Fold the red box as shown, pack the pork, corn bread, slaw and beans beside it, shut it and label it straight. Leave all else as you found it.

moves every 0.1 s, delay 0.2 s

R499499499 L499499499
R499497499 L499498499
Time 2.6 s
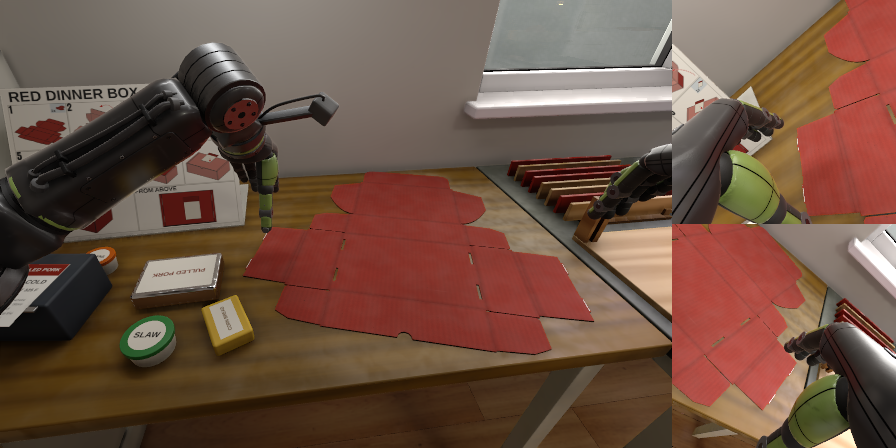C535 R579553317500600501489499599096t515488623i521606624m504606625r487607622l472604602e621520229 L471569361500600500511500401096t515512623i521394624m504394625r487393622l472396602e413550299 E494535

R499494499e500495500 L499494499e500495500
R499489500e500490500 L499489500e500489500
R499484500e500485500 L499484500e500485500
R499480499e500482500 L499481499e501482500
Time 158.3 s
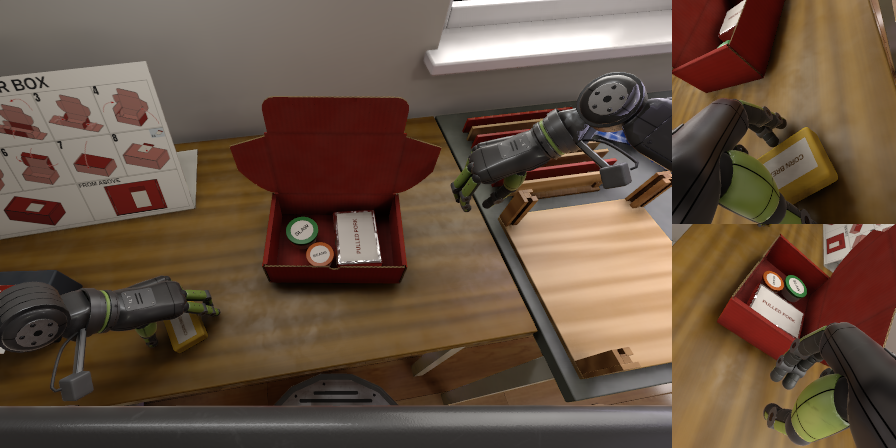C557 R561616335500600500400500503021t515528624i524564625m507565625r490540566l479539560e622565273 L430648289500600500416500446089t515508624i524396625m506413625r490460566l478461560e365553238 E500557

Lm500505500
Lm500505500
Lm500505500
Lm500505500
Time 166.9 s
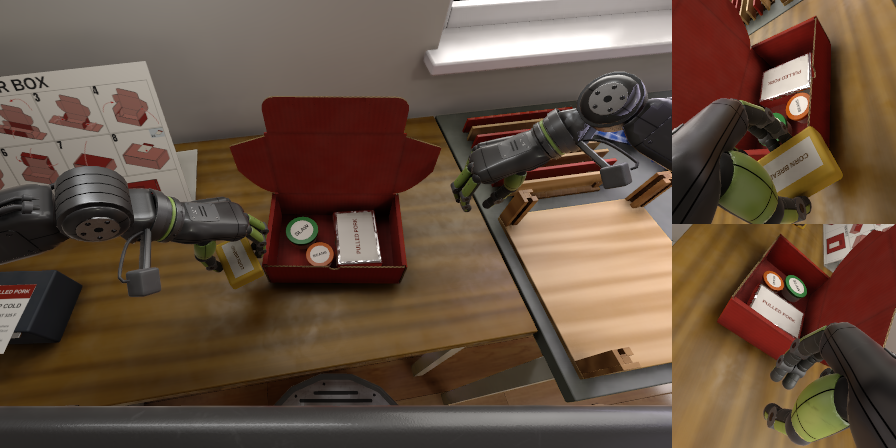C557 R560616335500600500400500503021t515528624i524564625m507565625r490540566l479539560e622565273 L463621312500600499412499453051t515487625i524421625m506422625r490457556l478459551e373564269 E500557

L546499518501504499500e535511544
L546499517500504500500
L545498517500504500500
L546498518501504500500
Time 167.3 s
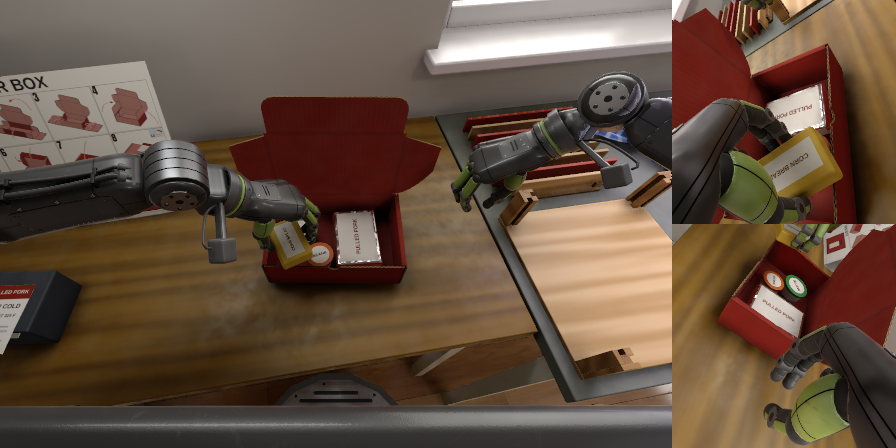C557 R560616335500600500400500503021t515528624i524564625m507565625r490540566l479539560e622565273 L483621320500600500409500458051t515487625i524421625m506422625r490457556l478459551e389569289 E500557

L545500518501504500500
L541507518501504499500
L534518517501503499500
L520532513
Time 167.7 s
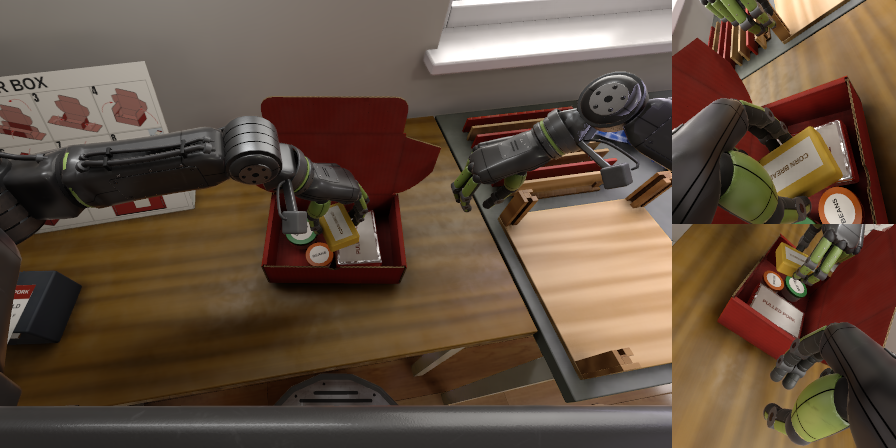C557 R560616335500600500400500503021t515528624i524564625m507565625r490540566l479539560e622565272 L503622329500600500407500464051t515487625i524421625m506422625r490457556l478459551e406572302 E500557

L506540509e513518499
L499532504
L498518500
hold
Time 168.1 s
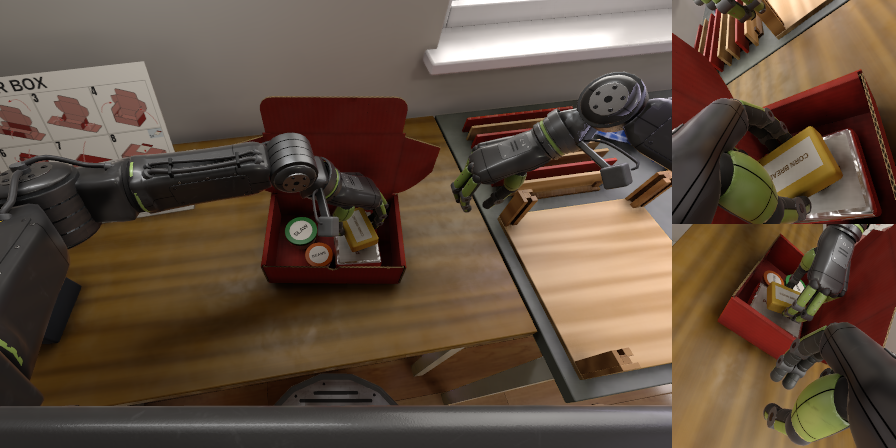C557 R560616335500600500400500503021t515528624i524564625m507565625r490540566l479539560e622565272 L508637333500600500406500465051t515487625i524421625m506422625r490457556l478459551e414579303 E500557

L499501499
hold
hold
hold
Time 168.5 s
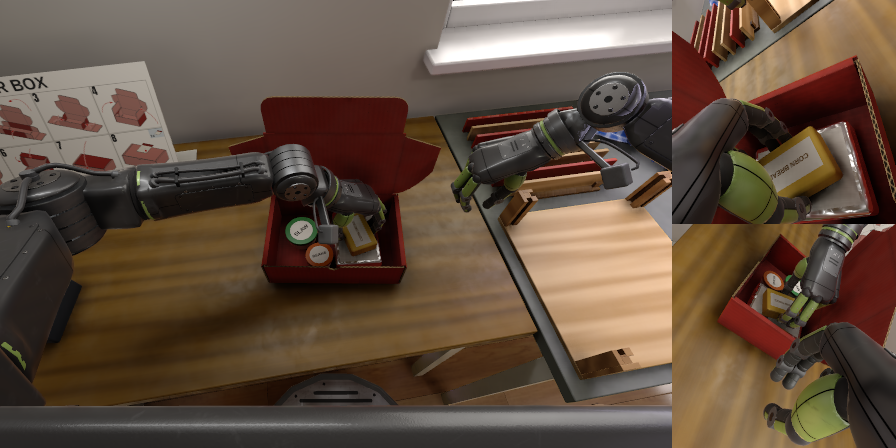C557 R560616335500600500400500503021t515528624i524564625m507565625r490540566l479539560e622565272 L508639333500600501406500465051t515487625i524421625m506422625r490457556l478459551e414580302 E500557

hold
L498498499
L497498499
L498498499
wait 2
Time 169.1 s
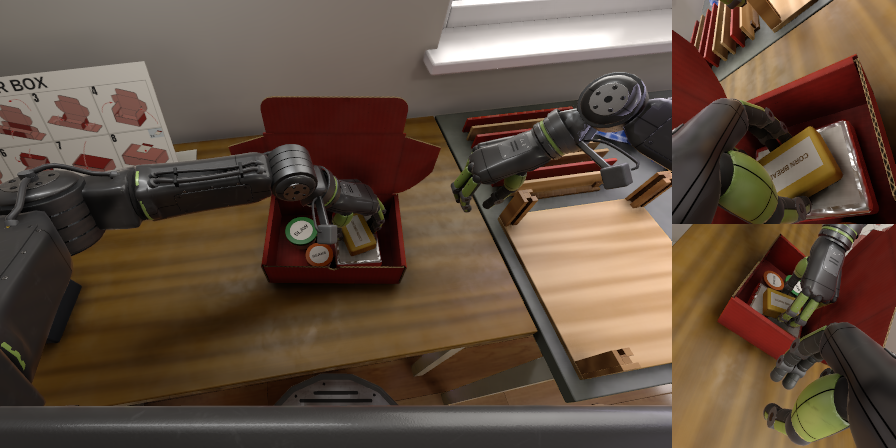C557 R560616335500600500400500503021t515528624i524564625m507565625r490540566l479539560e622565272 L508639333500600501406500465051t515487625i524421625m506422625r490457556l478459551e413580302 E500557

Rt500488500i500513500m500513500 Lt500495500i500502500m500502500
Rt500485500i500516500m500516500 Lt500501500i500501500m500501500
Lt500502500i500498500m500498500
L499499499t500504500i500496500m500496500
Lt500508500i500489500m500489500r500501502l500501501
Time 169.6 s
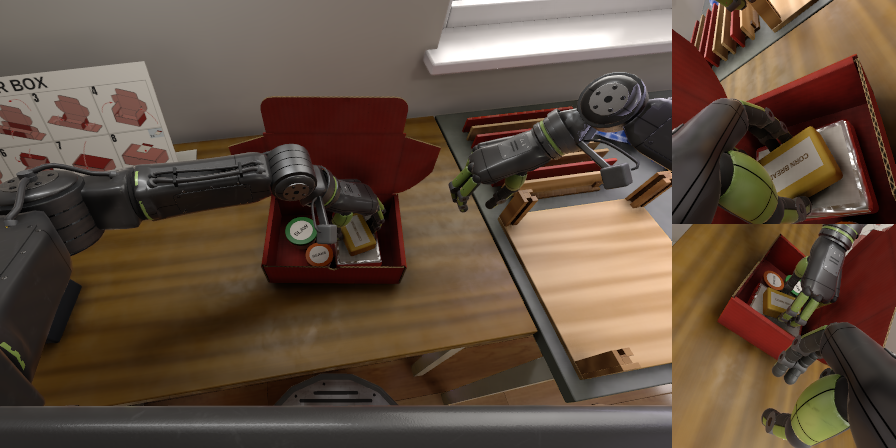C557 R560616335500600500400500503045t515518624i524577625m507577625r490540566l479539560e622565272 L508638333500600501406500465052t515488625i524421625m506421625r490457556l478459551e413580302 E500557

Li500491500r501503503l501503503
Lt500505500m500494500r500502506l501502505
Lt500501500r500501504l500501503
Ll500500502
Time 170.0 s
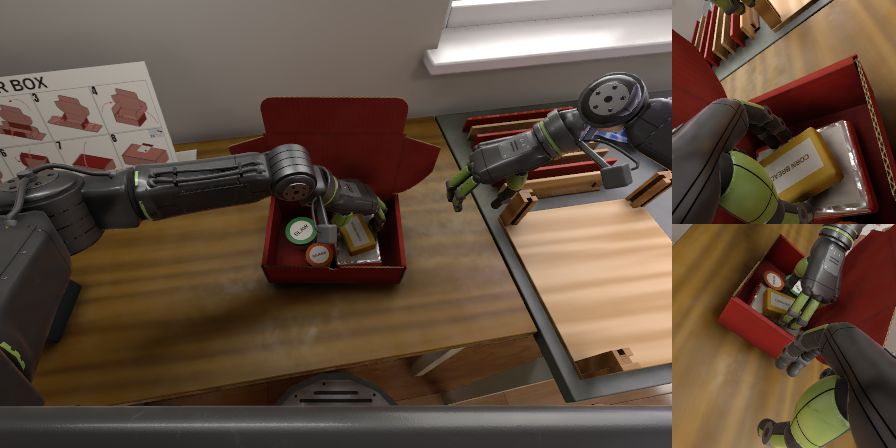C557 R560616335500600500400500503052t515513624i524580625m507581625r490540566l479539560e622565273 L508638333500600501406500465070t515496625i524411626m506411625r490459558l478461553e413580302 E500557

Lr500500502l500499503
L499488499
L499468499r500500502
L496454498500501499500r500500502l500500502
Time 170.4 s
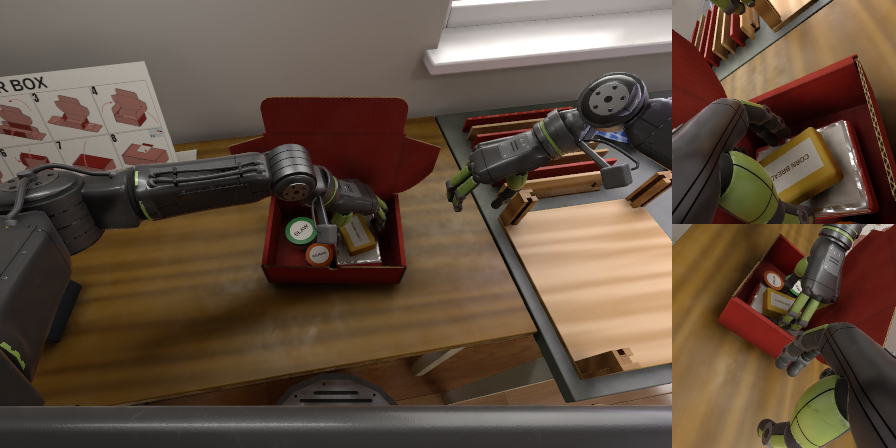C557 R560616335500600500400500503052t515513624i524580625m507581625r490540566l479539560e622565272 L508638333500600500406500465070t515496625i524411625m506411625r490460562l478461557e413579302 E500557

L489453496500502498500r500500502
L478460494501504496500r500500502
L464470492501506493500l501501501e460486481
L456478491502507491500r500500501e452490471
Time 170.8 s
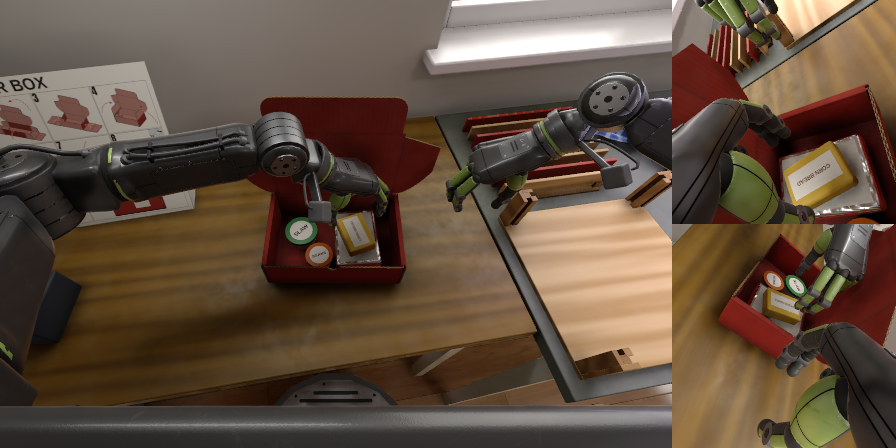C557 R560616335500600500400500503052t515513624i524580625m507581625r490540566l479539560e622565272 L505620332502600501406503467070t515496625i524411625m506411625r490460565l478460559e406571302 E500557

L453482490502507490500
R498495499500498503500 L453483489502508490500
R498487499499494509500 L453482490502508490500
R497482499498492513500 L453483491501508490500
